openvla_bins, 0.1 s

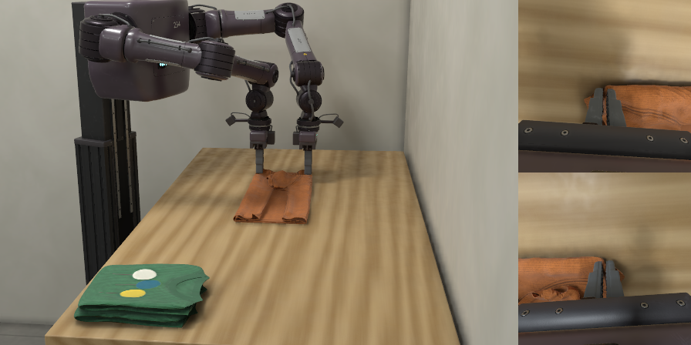R 2 -12 2107, 0 97 25, 10 -25 96, 4. L 145 -8 2085, 1 97 24, -12 24 -96, 5. Base. Camera 1393, -1 -96 -27

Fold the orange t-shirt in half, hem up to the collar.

128 124 126 129 128 127 0 127 124 126 131 128 128 16 128 128 128
